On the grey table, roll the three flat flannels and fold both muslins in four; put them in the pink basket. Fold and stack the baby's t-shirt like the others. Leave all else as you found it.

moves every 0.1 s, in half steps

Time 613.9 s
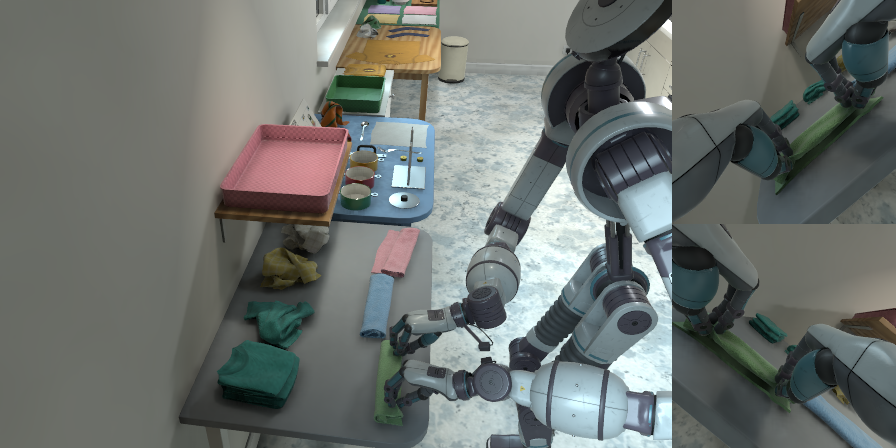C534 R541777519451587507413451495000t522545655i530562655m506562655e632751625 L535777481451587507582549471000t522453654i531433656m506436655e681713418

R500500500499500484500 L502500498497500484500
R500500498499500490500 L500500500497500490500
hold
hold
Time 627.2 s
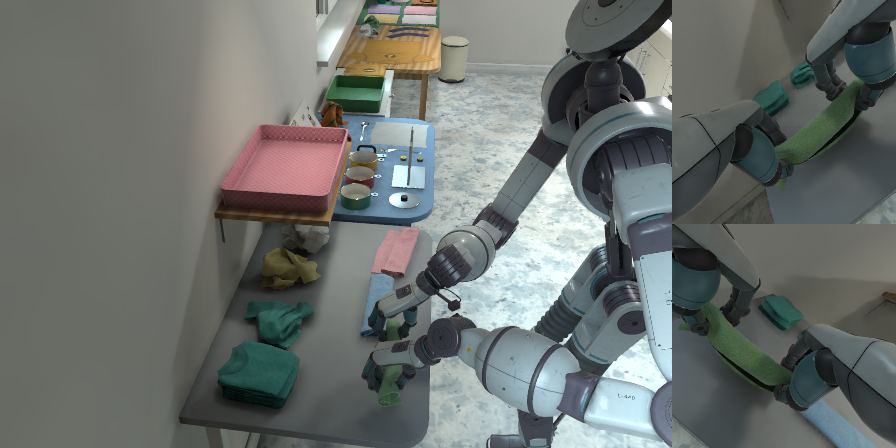C534 R534767521491600502400492496014t522541653i530575654m506576654e620748618 L529767482492600501595508470012t522458652i529426654m506425654e639688395

R498494500 L498494500500500502500
R488468505500500502500 L486468505
R477440510500500504500 L475440510500500504500e475474490
R469422512500502506500 L467422512500500506500e467468488
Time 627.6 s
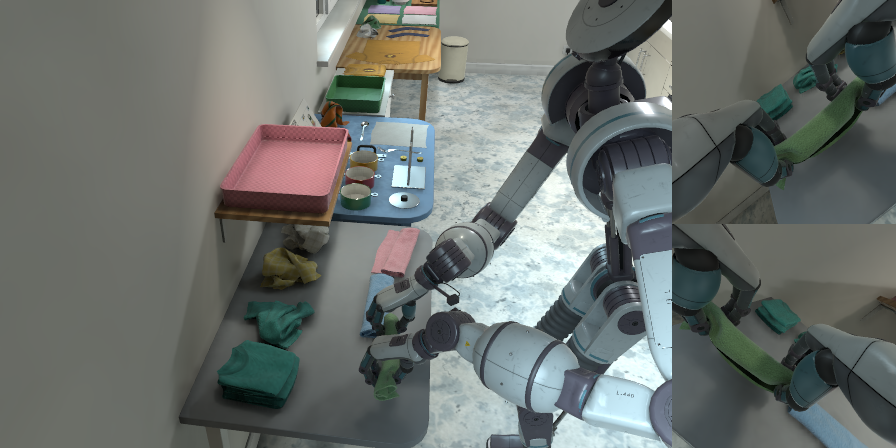C534 R532760521490599502401490496014t522541653i530575654m506576654e617747618 L527761483490599501595510470012t522458652i529426654m506425654e637686394

R467422512500502504500 L469424512e469472490
R467424512500500504500 L469424512500502504500e470480494
R467420510500500504500 L465418510500502506500e470480496
R469422512502500504500 L467422512e470482496
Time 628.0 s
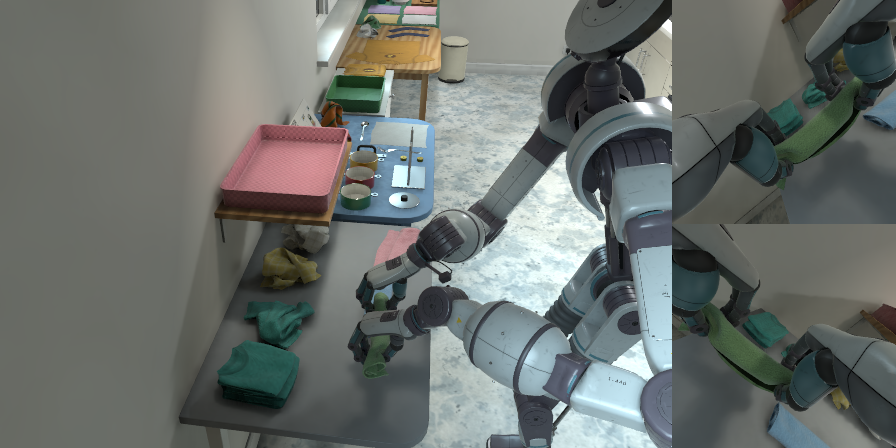C534 R525745524487599502401487496014t522541653i530575654m506576654e609743616 L520745486487599501594513469012t522458652i529426654m506425654e631681393

R467418512502500506500 L465420512502500504500e468484500
R467422514500500506500 L467422514500500506500e468490502
R465422516500500504500 L465422516500500506500
R463420519500500504500e450470495 L463420519500500506500
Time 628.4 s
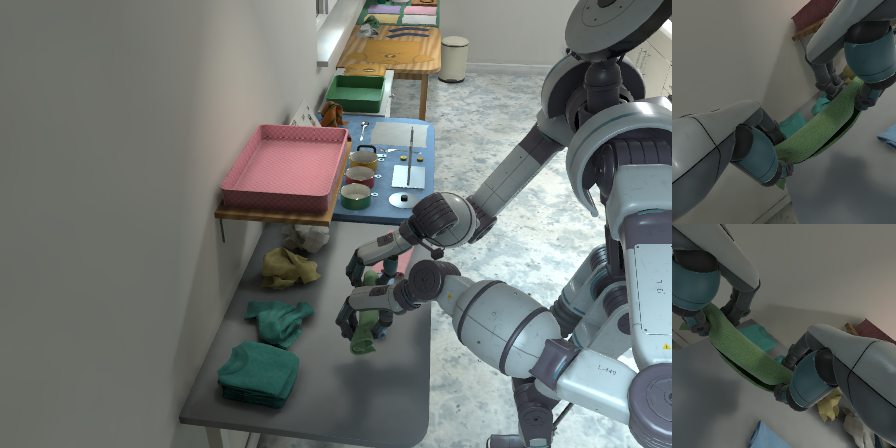C534 R519729527483599502401483496014t522541653i530575654m506576654e600738615 L513729489483599502594517469012t522458652i529426654m506425654e624679393

R459416521502500506500e448464500 L459416521502500506500
R459418523502500506500e450464499 L459418523502500506500
R459418523500500506500e452464499 L460418525500500506500
R460418525500500506500e452462499 L458418525500500506500
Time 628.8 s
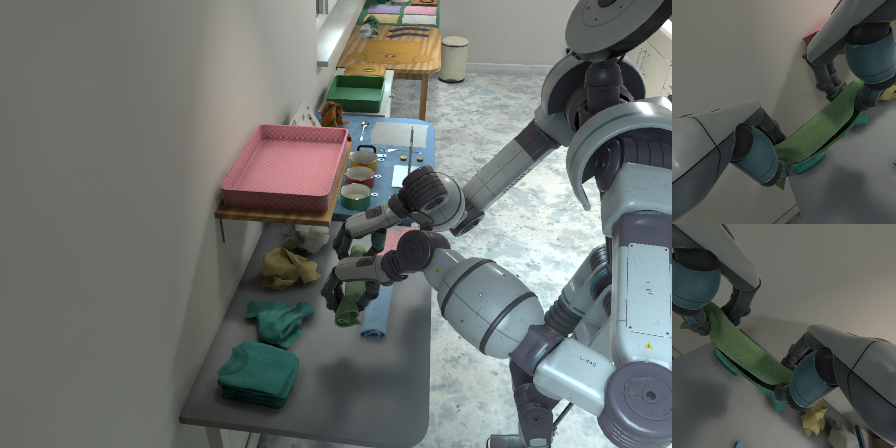C534 R510712531479598503402480496014t522541653i530575654m506576654e589731614 L505712493479598503593520469012t522458652i529426654m506425654e615682396

R458416527500502506500e452460501 L458418525500500506500
R458418527500500506500 L458420527502500506500
R458420527500500506500 L458422529500500506500
R458426531500500506500 L456426531500500506500
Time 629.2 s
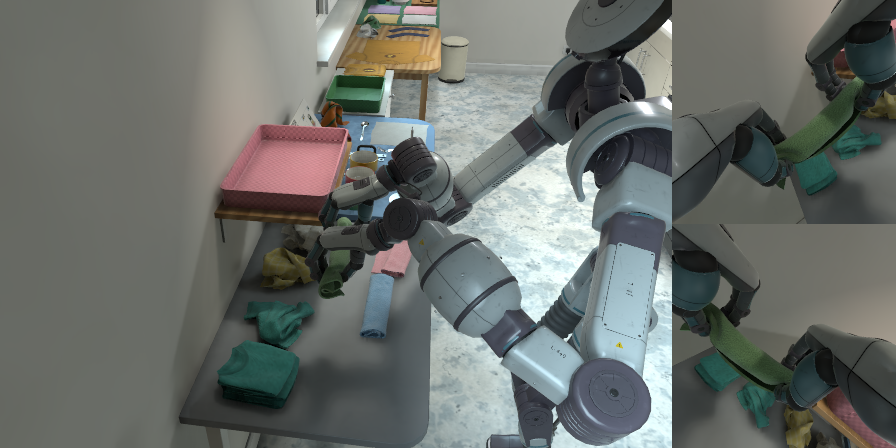C534 R501695537475597504403476496014t522541652i530575654m506576654e580723614 L496696499476597503592524469012t522458652i529426654m506425654e602685403

R456432535500500506500e454450531 L456432535500500506500
R455442541500500506500e446432564 L457442541
R455450549e446420586 L455452547
R456460555e456420591 L454462553500500502500
